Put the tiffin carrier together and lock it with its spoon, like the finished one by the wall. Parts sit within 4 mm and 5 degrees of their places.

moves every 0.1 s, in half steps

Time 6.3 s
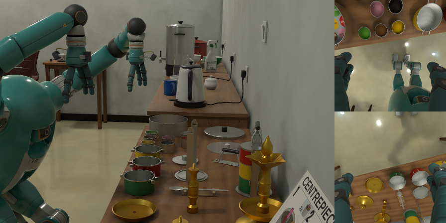C513 R433561575500600500527500596126t500425646i512574647m488574647e379539537 L472573679500600500473500404126t500575645i512426647m488426647e445540744

Rt500501500i500499500m500499500 Lt500499500i500501500m500501500
R494510514500510500500t500509500i500495500m500495500 Lt500491500i500509500m500509500
R486528537500526500500t500505500e509512495 Lt500488500i500512500m500512500
R480548555500542500500t500504500i500496500m500496500e514522492 Lt500489500i500511500m500511500
R480568560500552500500t500502500i500496500m500496500e512522490 Lt500492500i500511500m500511500
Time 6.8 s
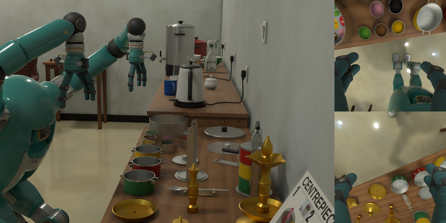C513 R430569584500600499547501588119t500432646i512568647m488568647e381541536 L472573679500600500473500404107t500563646i512439647m488439647e445540744

R479580558502556499500t500503500i500496500m500496500e512524490 Lt500493500i500511500m500511500
R481588551502556499500 Lt500494500i500511500m500511500
R485592542502556501500t500502501i500498501m500498501 Lt500494500i500511500m500511500
R488594532502556501500t500512503i500491502m500491502 Lt500494500i500511500m500511500
R491582521502548499500t500502500i500498500m500498500 Lt500493500i500511500m500511500
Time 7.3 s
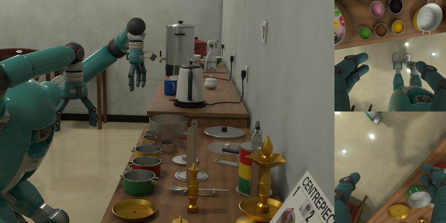C513 R426593595500600500584500554104t500440648i512560648m488560648e383546534 L472573679500600500473500404080t500553646i512456647m488456647e445540744

R495564512500536500500t500509501i500493501m500493501e510524491 Lt500492500i500511500m500511500
R499538504500520500500t500495498i500504499m500504499 Lt500491500i500512500m500512500
R501516502500508500500t500495498i500504498m500504498 Lt500491500i500512500m500512500
Ri500505498m500505498 Lt500491500i500505500m500505500
Rt500497499 Lt500490500i500505500m500505500
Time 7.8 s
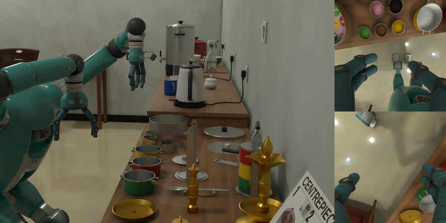C513 R426600596500600500591500542110t500436646i512563647m488563647e385550533 L471573679500600500473500404053t500540646i512470647m488470647e445540744

Lt500489500
Lt500498499i500503499m500503499
Lt500489497i500510497m500510497 B504499501
Lt500495500i500501500m500501500 B514496502
Lt500490498i500505499m500505499 B528491505
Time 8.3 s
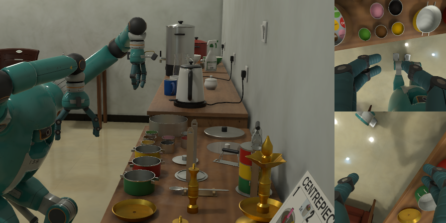C513 R428599595500600499591500543112t500435645i512564646m488564646e387550532 L474572678500600500473500404035t500528645i512476646m488476646e446540743

Lt500500501i500496501m500496501 B540488507
B550485509
B557483509
B560482510
B560482510
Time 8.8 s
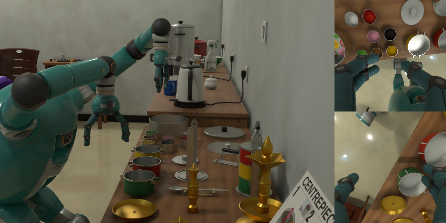C513 R457600581500600500589500546112t500435645i512564646m488564646e415550519 L499573666500600500477500403037t500528645i512473646m488473646e467540732

B557483510
B551485509
B543487508
B532490505
R496498501 B519494503
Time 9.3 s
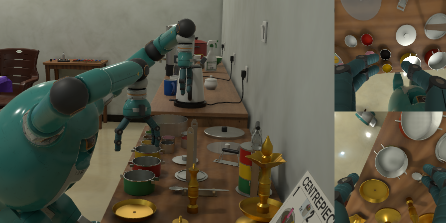C513 R480600571500600500588500548112t500435645i512564646m488564646e442550506 L520573657500600500479500402038t500528645i512473646m488473646e488540721

hold
hold
hold
hold
hold
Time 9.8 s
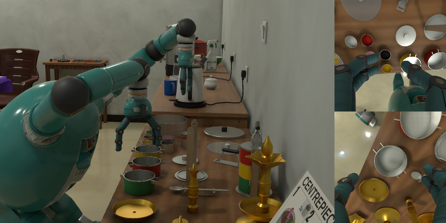C513 R480600571500600500588500548112t500435645i512564646m488564646e443550506 L520573657500600500479500402038t500528645i512473646m488473646e489540721

hold
hold
R502530500
R505560497
R505566497500502500500
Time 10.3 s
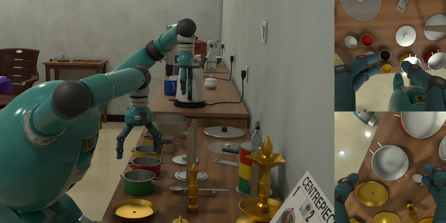C513 R481608571500600500588500548112t500435645i512564646m488564646e444552505 L520573657500600500479500402038t500528645i512473646m488473646e489540721

R504552499
R502530500
hold
hold
hold
R500518498
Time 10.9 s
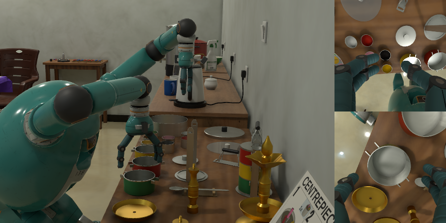C513 R481613571500600500588500547112t500435645i512564646m488564646e445555504 L520573657500600500479500402038t500528645i512473646m488473646e489540721

R499538496
R499542494
R499536496
R498532498e502508498
R500530500e502504498
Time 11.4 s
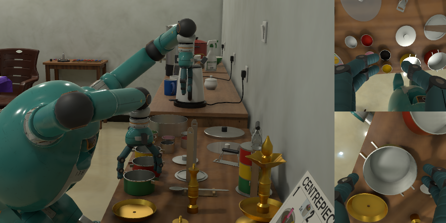C513 R481623570500600500588500547112t500435645i512564646m488564646e446558503 L520573657500600500479500402038t500528645i512473646m488473646e489540721

R500526500
R500524500
R500516500
hold
hold
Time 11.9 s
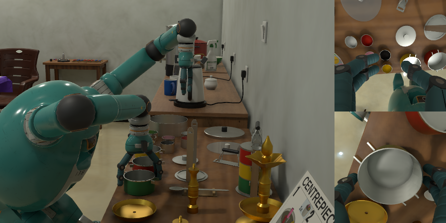C513 R481628570500600500588500547112t500435645i512564646m488564646e447560503 L520573657500600500479500402038t500528645i512473646m488473646e489540721

hold
Rt500507500i500494500m500494500
hold
Ri500494500m500494500
Ri500494500m500494500
Ri500494500m500494500
Rt500501500i500494500m500494500
Rt500499500i500499500m500499500
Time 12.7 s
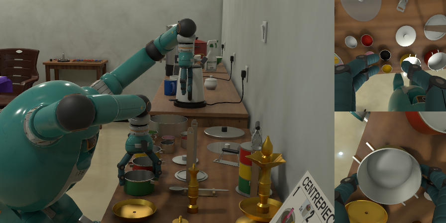C513 R481628570500600500588500547096t500441645i512554646m488554646e447560503 L520573657500600500479500402038t500528645i512473646m488473646e489540721

Rt500504501i500497501m500497501
Rt500509501i500495501m500495501
Rt500511501i500492501m500492501
R500494500
R500484500t500512500i500490500m500490500
R500468502502506500500t500512501
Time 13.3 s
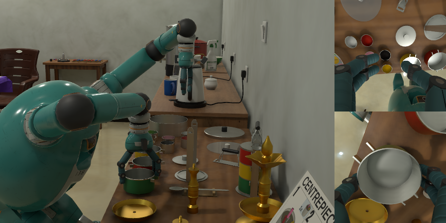C513 R481626570500600500588500547093t500443645i512553647m488553647e447559503 L520573657500600500479500402038t500528645i512473646m488473646e489540721

R502450502502514500500t500511501
R505430503500526500500
R512412508500536500500e497462517
R519404514500542500500e505456525
R527404519500542502500e512458528
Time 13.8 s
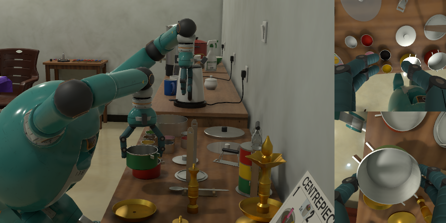C513 R484604572500600500598500519093t500442646i512553646m488553646e445552506 L520573657500600500479500402038t500528645i512473646m488473646e489540720

R532406524500542502500e520458537
R536410527500542500500
R543414530500542500500
R550420534500544500500
R558432543500546500500
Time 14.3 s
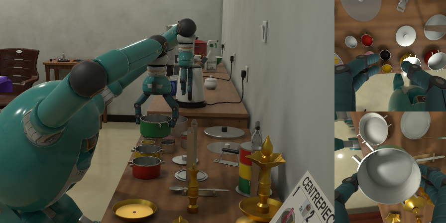C513 R495581580500600501598501479093t500442646i512553646m488553646e452541518 L520573657500600500479500402038t500528645i512473646m488473646e489540720

R568446549500548500500
R575462554500550500500e542468581
R580478557500550498500
R578492557500546498500
R575506556500542498500
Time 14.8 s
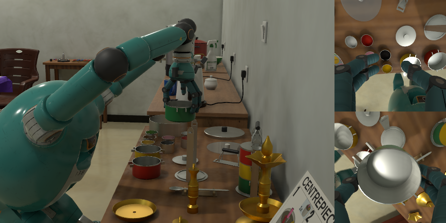C513 R515575595499600500579501439093t500442646i512553646m488553646e464535539 L520573657500600500479500402038t500528645i512473646m488473646e489540720

R565512545500536498500
R548512533500526498500
R528508518500514498500
R512504508
hold
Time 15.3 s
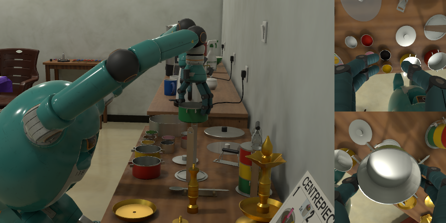C513 R524577602500600500568500427093t500442646i512553646m488553646e471537551 L520573657500600500479500402038t500528645i512473646m488473646e489540720

R498500500502500500500
R498498500
R500498500500500500500
hold
hold
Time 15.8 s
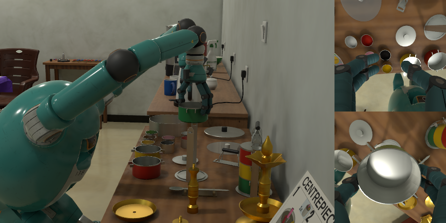C513 R524577602500600500568500427093t500442646i512553646m488553646e471537551 L520573657500600500479500402038t500528645i512473646m488473646e489540721

R498506500
R496516501
R498528500
R500540502e502508489
R500556502e506512489
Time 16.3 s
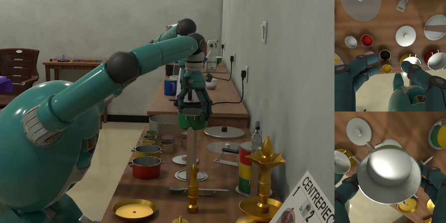C513 R524584602500600500568500427093t500442646i512553646m488553646e471538549 L520573657500600500479500402038t500528645i512473646m488473646e489540721

R498564500e506518482
R500568500500502500500e509522484
R502570498
R500570500
R498570500
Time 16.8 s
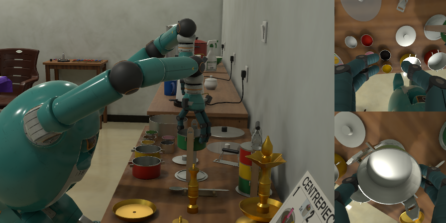C513 R524603602500600500567500426093t500442646i512553646m488553646e474544545 L520573657500600500479500402038t500528645i512473646m488473646e489540721

R500568500
R500568500e511522496
R500570500
R500568500
R500558500
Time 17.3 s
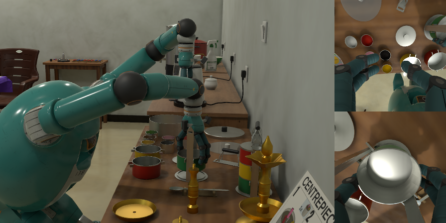C513 R524621602500600500567500426094t500442646i512553646m488553646e477551543 L520573657500600500479500402038t500528645i512473646m488473646e489540721

R500544500
R500530500
R500520500
R500508500
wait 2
Rt500506500i500496500m500496500
Rt500501500i500500501m500500501
R500500500t500498500i500501500m500501500
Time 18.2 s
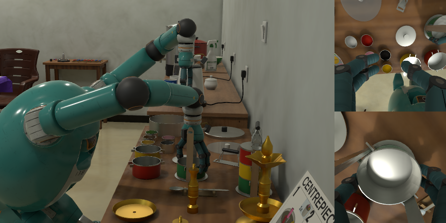C513 R524627602500600500567500426097t500440645i512554647m488554647e478555543 L520573657500600500479500402038t500528645i512473646m488473646e489540721

Rt500497500i500502500m500502500
Rt500496500i500503500m500503500
Rt500494500i500508500m500509500
Ri500509500m500509500
R500490500500498500500t500498500
R500462500500496500500e493478506
R498430500500488500500
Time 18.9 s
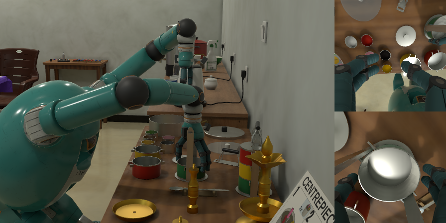C513 R524624602500600500568500427112t500435645i512564647m488564647e478553543 L520573657500600500479500402038t500528645i512473646m488473646e489540721

R494404501500470500500
R486396501498454500500
R472398504498444500500
R457412507500440500500e476464495
R439442511500442500500e474470485
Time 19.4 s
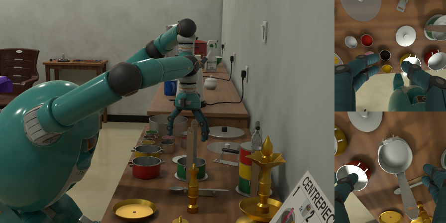C513 R518598603500600500592500461112t500435645i512564647m488564647e472544542 L520573657500600500479500402038t500528645i512473646m488473646e489540720

R424474516500446500500e479482480
R411504525500450502500e488494480
R406522538500450502500e504512491
R414532559498448502500e522522516
R433532578498448500500
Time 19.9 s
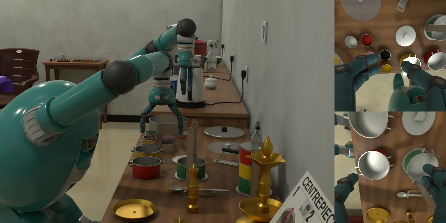C513 R495599611500600500600500509112t500435645i512564647m488564647e471544540 L520573657500600500479500402038t500528645i512473646m488473646e489540721

R453532594500448500500
R468536599500450502500
R476548591500450502500
R483556575502452500500e526526566
R490556547502462500500
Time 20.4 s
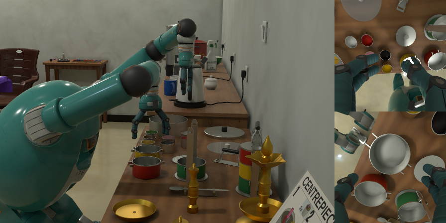C513 R486610635500600500585500553112t500435645i512564647m488564647e480549560 L520573657500600500479500402038t500528645i512473646m488473646e489540720

R494546522500474500500
R497526507500486500500
R500508500
hold
hold
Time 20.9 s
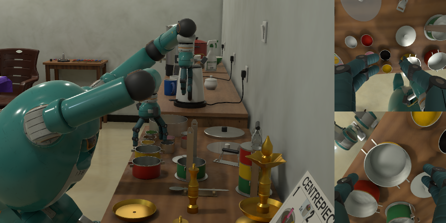C513 R485617638500600500577500564112t500435645i512564647m488564647e482553563 L520573657500600500479500402038t500528645i512473646m488473646e489540721

R494518499502502500500
R489534498
R491538498
R498534500
R500532502
